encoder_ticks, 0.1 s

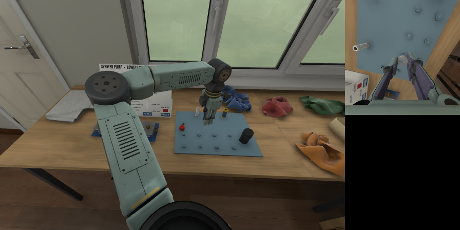R joints -49 108 90 104 73 85 9, 717 -40 854, 1 -1 -100, -89 -45 0, 23. Torso joints 586. Base. Camera 236 18 1319, 70 16 -69, 22 -98 0
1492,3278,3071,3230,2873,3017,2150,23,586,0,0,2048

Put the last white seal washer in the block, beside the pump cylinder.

1404,3271,3064,3251,2878,3022,2215,13,586,0,0,2048
